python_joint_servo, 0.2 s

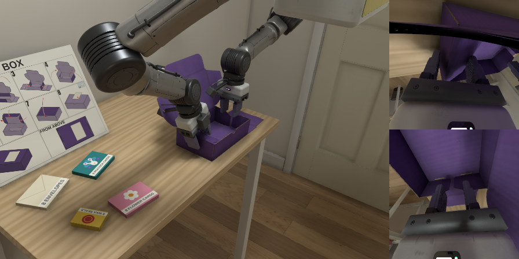R joints 40 27 -98 108 36 -78 1, 278 -63 869, 0 0 -100, 100 -2 0, 37. L joints 46 41 -107 107 51 -45 79, 270 125 852, -13 -32 -94, 3 -95 32, 55. Torso joints 706. Base. Camera -238 873 1408, 50 -71 -51, -80 -60 5
right.servo_j([0.692, 0.469, -1.711, 1.877, 0.637, -1.365, 0.023])
right.gripper.move(0.037)
left.servo_j([0.801, 0.707, -1.873, 1.871, 0.884, -0.789, 1.378])
left.gripper.move(0.055)
torso.move(0.706)
base.move(0.000, 0.000, 0.000)

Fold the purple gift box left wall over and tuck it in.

right.servo_j([0.688, 0.466, -1.712, 1.862, 0.643, -1.354, 0.016])
left.servo_j([0.843, 0.621, -1.911, 1.792, 1.044, -0.937, 1.339])
left.gripper.move(0.040)
